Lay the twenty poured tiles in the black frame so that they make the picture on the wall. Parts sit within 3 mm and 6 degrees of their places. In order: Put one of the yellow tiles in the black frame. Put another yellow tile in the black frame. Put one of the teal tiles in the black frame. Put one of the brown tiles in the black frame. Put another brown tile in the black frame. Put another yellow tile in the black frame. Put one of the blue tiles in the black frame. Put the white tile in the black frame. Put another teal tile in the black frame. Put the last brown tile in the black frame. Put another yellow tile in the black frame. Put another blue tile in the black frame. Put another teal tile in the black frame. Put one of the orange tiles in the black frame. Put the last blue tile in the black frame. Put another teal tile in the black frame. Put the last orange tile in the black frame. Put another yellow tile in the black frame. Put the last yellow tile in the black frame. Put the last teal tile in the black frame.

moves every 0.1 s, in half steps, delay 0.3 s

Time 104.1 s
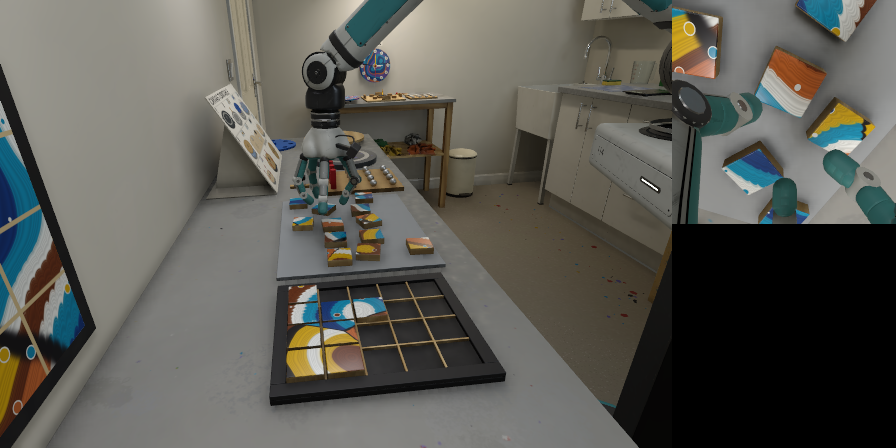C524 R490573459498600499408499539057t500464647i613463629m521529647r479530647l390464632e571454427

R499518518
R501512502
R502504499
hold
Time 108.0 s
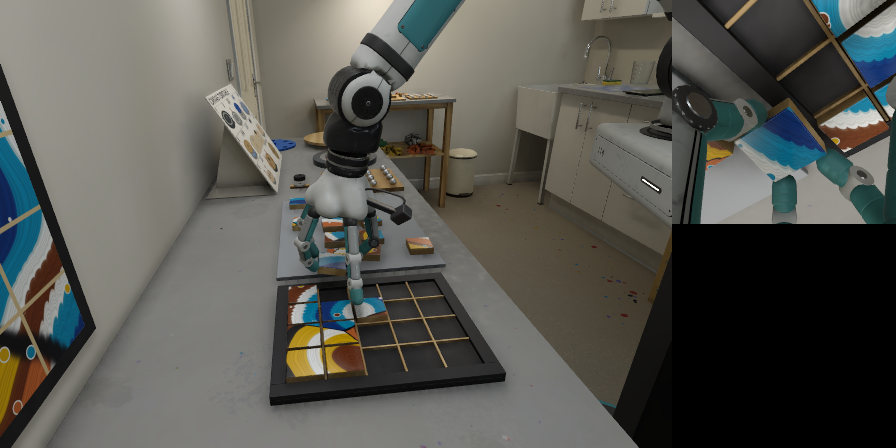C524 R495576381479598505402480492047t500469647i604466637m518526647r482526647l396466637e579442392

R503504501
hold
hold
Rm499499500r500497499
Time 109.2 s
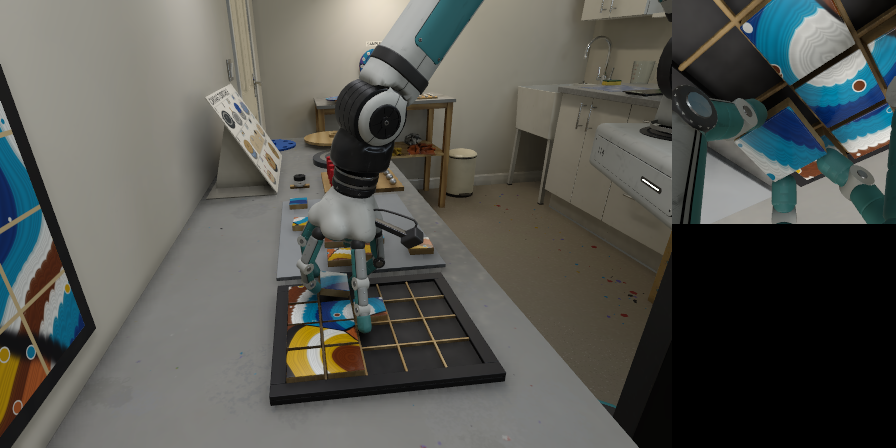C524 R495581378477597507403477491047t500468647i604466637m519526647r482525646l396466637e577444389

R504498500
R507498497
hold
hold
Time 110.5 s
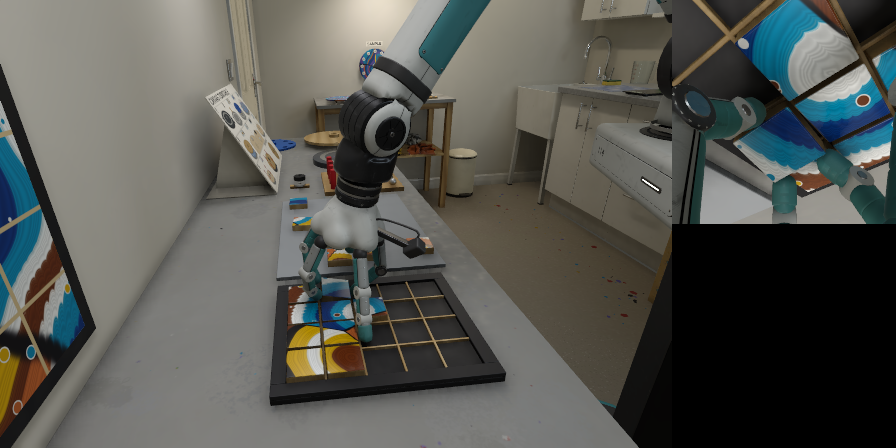C524 R496582377477597507403477491050t500467647i603467638m519527647r481527647l396466637e577445388

Rl499500500
Ri505498496l495499496
R503488503l492498494
R503470503500502500500
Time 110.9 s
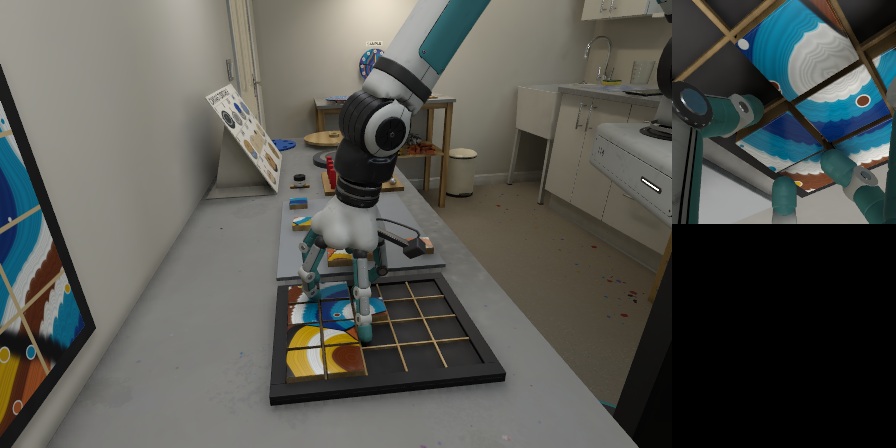C524 R496582377477597507403477491055t500464647i603467638m521529647r479529647l397466638e577445388

R508460514496520500500i504499496l493498494
R516464535488548496500i504499496l496499497
R522472556483570494500l496499496
R525480563480582493500i503499498
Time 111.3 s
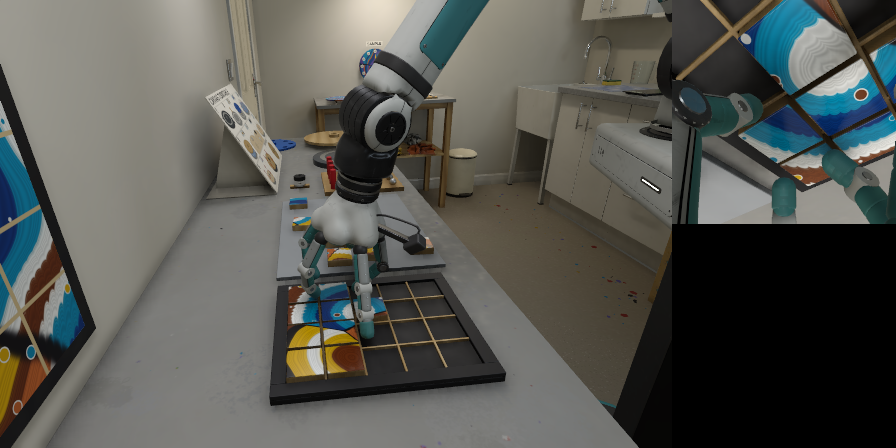C524 R496577378477597507403477497056t500464647i607465634m521529647r479529647l391465633e579442389

R529488566482590492500l498499498
R530490565484592491500i504499497
R530492565486590493500i504498496
R529496566488590492500
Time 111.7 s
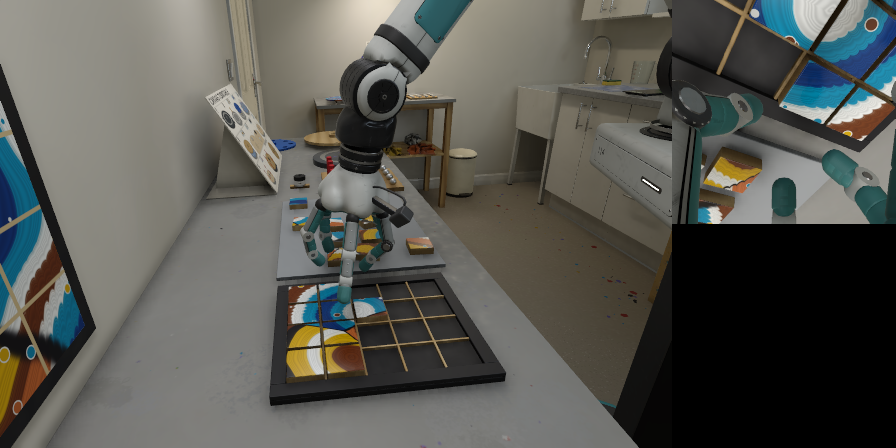C524 R501573389484599505413484546056t500464647i608465634m521529647r479529647l388464630e582439396

R528498564489588489500i503499497
R526502561492584490500
R523508551496570491500
R517518536497550493500
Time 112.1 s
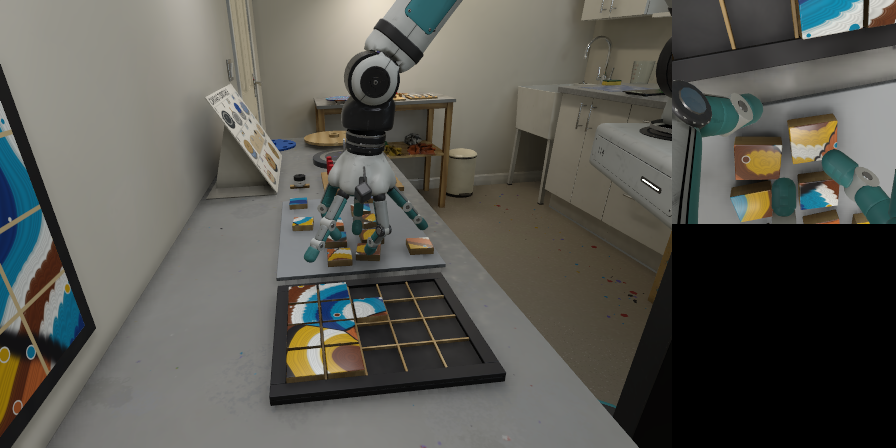C524 R507573404494600502468497595056t500464647i611464631m521529647r479529647l387463629e583438403

R511522522499530496500
R506520510
R503512503
hold
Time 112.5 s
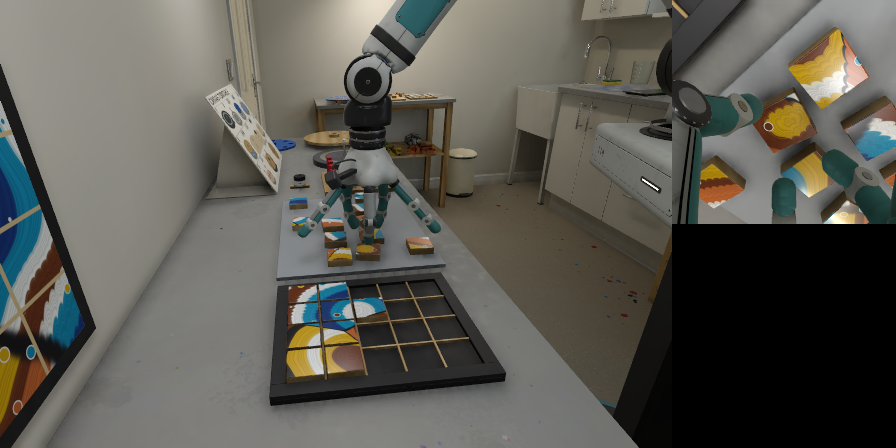C524 R511575412500600500506500600056t500464647i611464631m521529647r479529647l387463629e581439407

hold
hold
R500508500500504500500
R500518500500508500500
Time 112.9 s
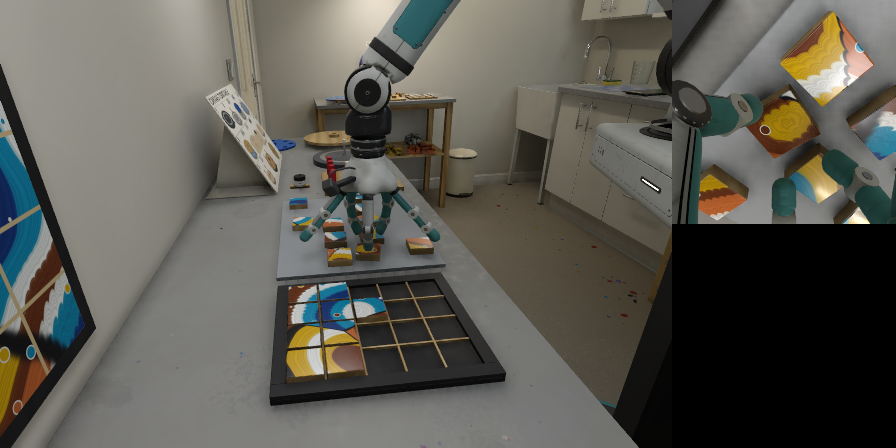C524 R511578413500600500508500600056t500464647i611464631m521529647r479529647l387463629e580440407

R500522500500506500500
R500520500
R503516501
R503510501
hold
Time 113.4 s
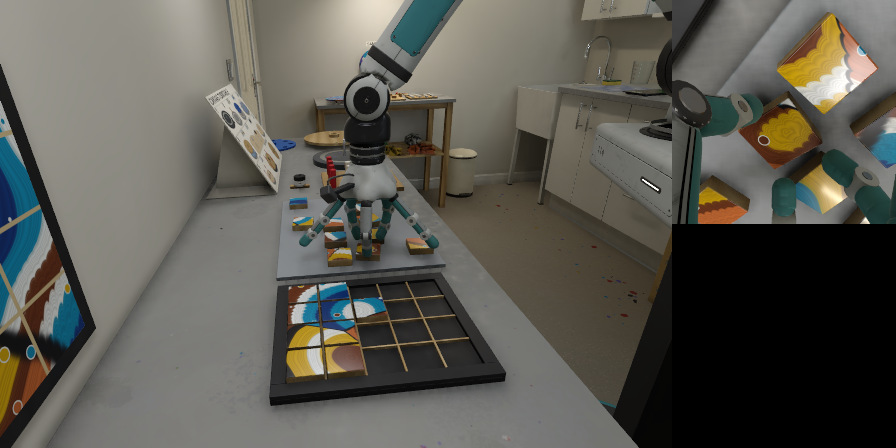C524 R511582412500600500512500599056t500464647i611464631m521529647r479529647l387463629e578443407

hold
hold
Rt500504500i501500499m498497500r502497500
Rt500505500m497495500r503496500
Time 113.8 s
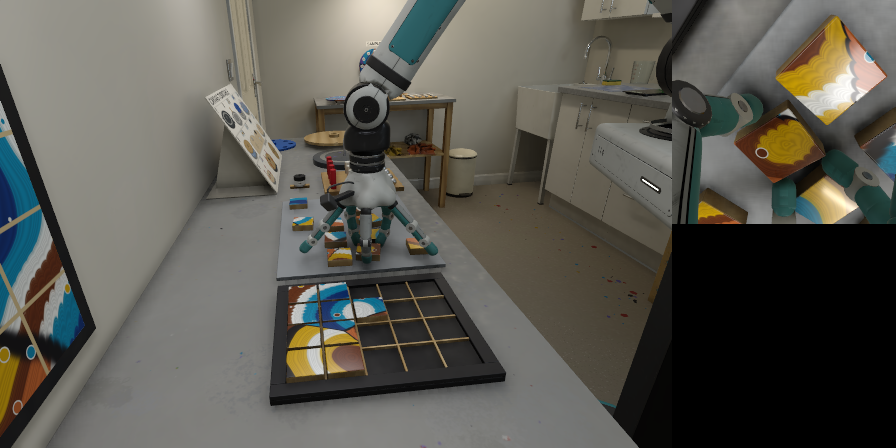C524 R511584412500600500512500599056t500464647i611464631m521529647r479529647l387463629e577443407

Rt500505500r503496500
Rt500505500i502499498m497495500r503496500
Rt500502499m499498499r501499499
Rt500503499i501500499m498498499r501498499l502501502
R503488501i499500501l503501503
R503468501m499498499l504501503
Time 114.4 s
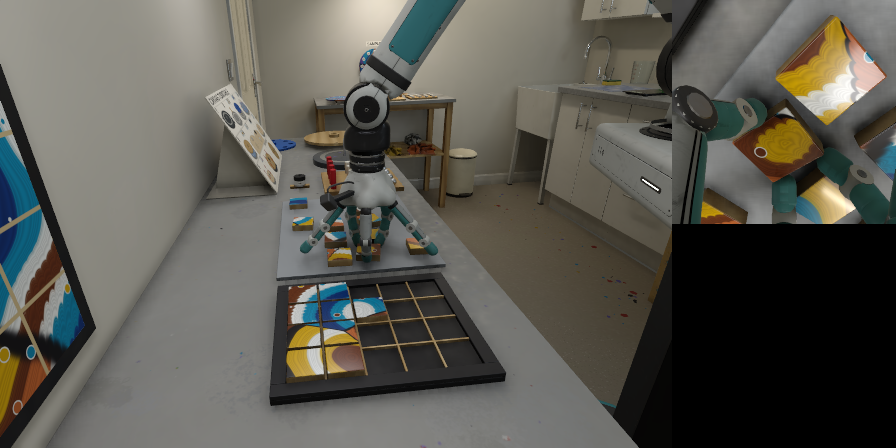C524 R511584412500600500512500599047t500468647i611464631m518525647r482526647l387463629e577443407

R501462493500480500500i499500501
R503472480501446502500
R503486469501418504500m500497499l503501502
R503492464501406504500
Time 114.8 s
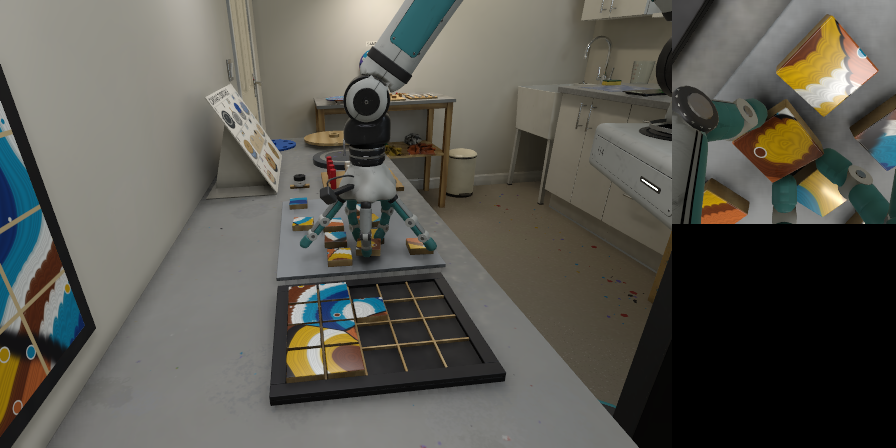C524 R511579412500600500507500600047t500468647i610464632m518526647r482526647l391465633e579441406

R502494462503402501500
R502494462503400501500
R502496461503400501500
R504496462503400503500
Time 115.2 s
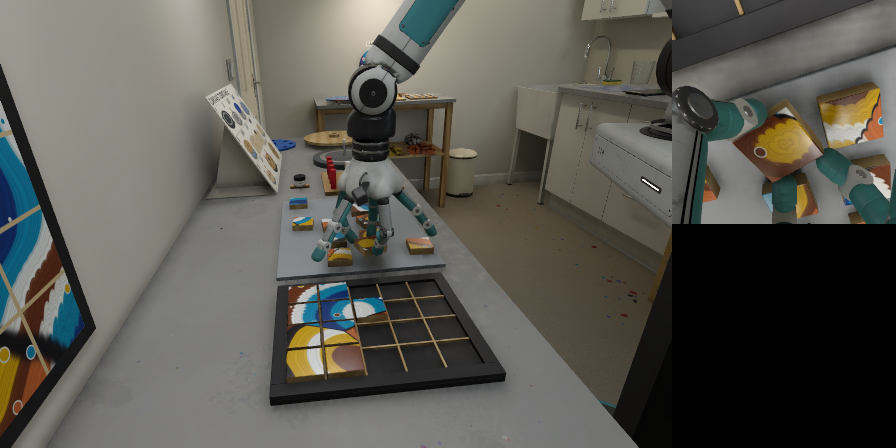C524 R511577403498600501437497578047t500468647i609464632m518525647r482526647l394465634e581439403

R504496462505400502500
R502496462505400502500
R502498462504400500500
R504498462506400500500
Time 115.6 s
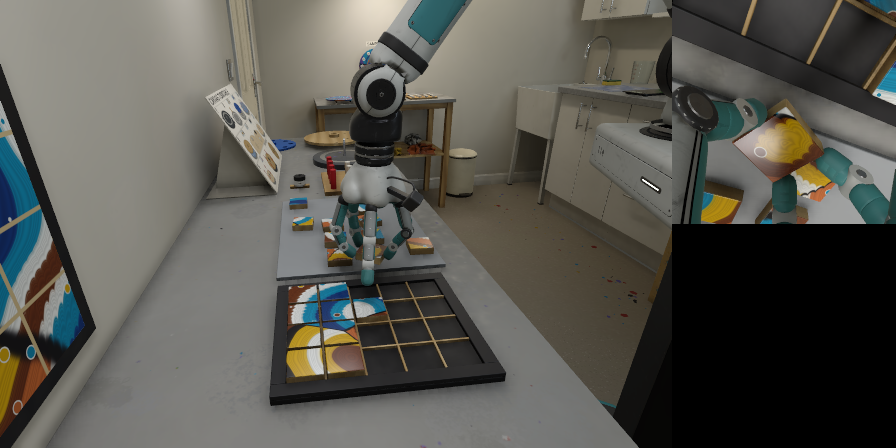C524 R511577395495600502401495515047t500468647i609464632m518525647r482526647l394465634e583438399

R504496462507400501500r499498499l501500501
R502496461507400501500
R502496461507400501500
R502498462509400501500
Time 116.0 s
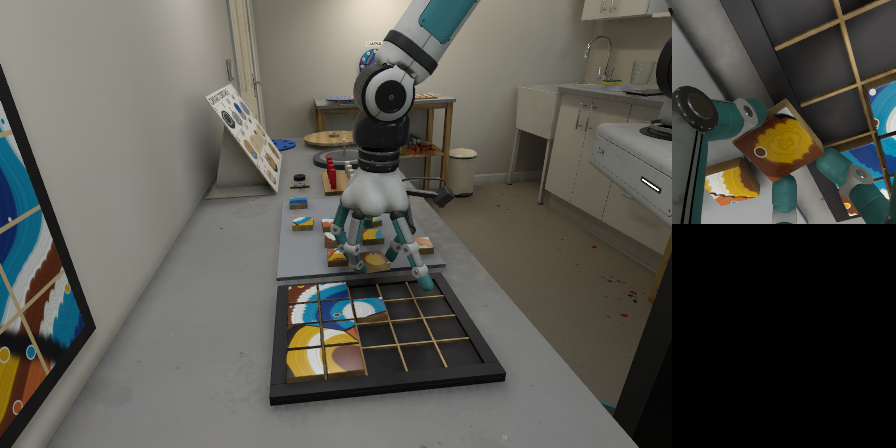C524 R511576387493600502412495452047t500468647i609464632m518525647r482526647l394466635e583438395

R504498462509402501500
R502496462511402500500
R502496462511400500500
R502498462511400500500
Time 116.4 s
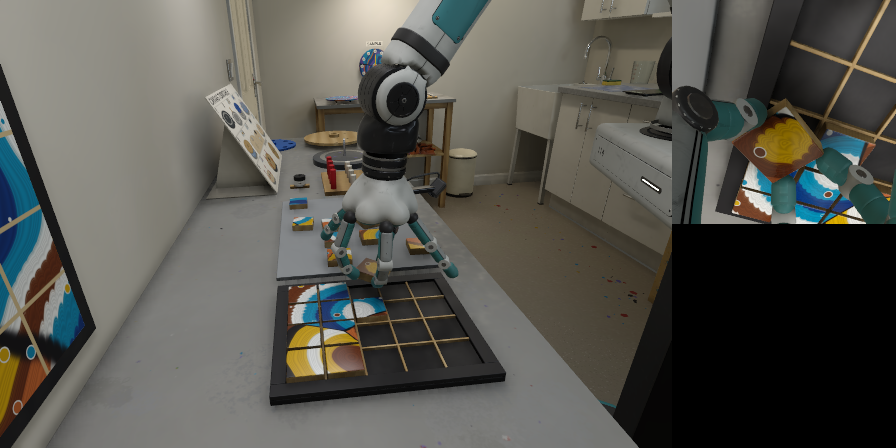C524 R511576379491600503467500405047t500468647i609464632m518525647r481526646l395466635e584438391

R504498462511400500500
R503498460513400499500
R502498461513402499500
R502498462513402499500
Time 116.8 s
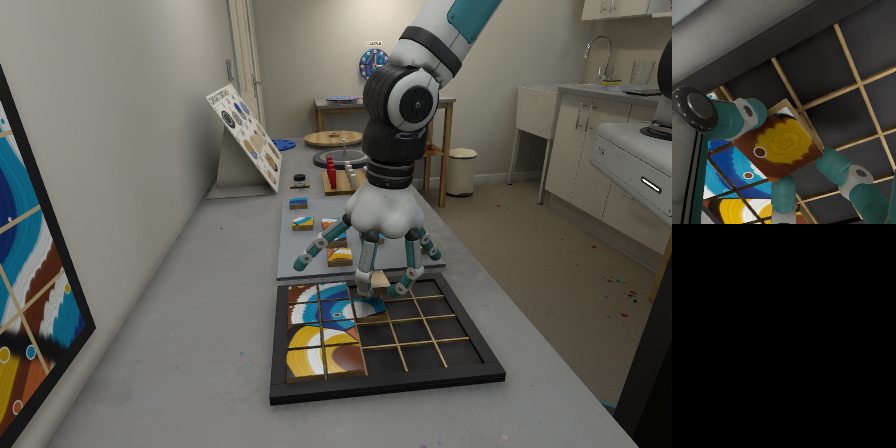C524 R511576370489599504540508408047t500468647i609464632m518525647r481526646l395466635e584439387

R503498464513404499500
R503498464514406499500
R503498469513418499500
R503500475508436499500
